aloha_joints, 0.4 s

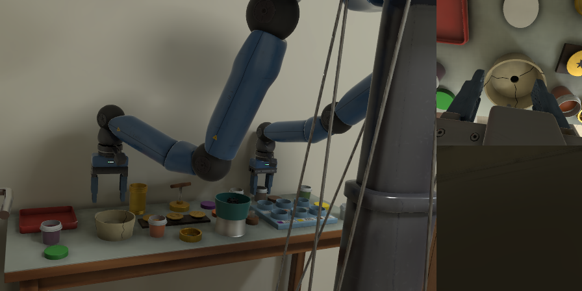R joints -23 43 36 0 -78 10, 611 12 41, 0 0 -100, 23 -97 0, 53. L joints 52 13 95 0 -108 -43, 346 554 100, 0 0 -100, 16 -99 0, 66. Torso joints 741. Base. Camera -794 512 488, 96 -22 -19, -21 -97 8
[0.904, 0.223, 1.667, 0.000, -1.887, -0.742, 0.70, -0.405, 0.745, 0.627, 0.000, -1.367, 0.169, 0.56, 0.741, 0.000, 0.000, 0.000]

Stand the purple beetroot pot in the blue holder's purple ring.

[0.986, 0.267, 1.606, 0.001, -1.869, -0.824, 0.70, -0.391, 0.595, 1.082, 0.000, -1.672, 0.156, 0.50, 0.741, 0.000, 0.000, 0.000]
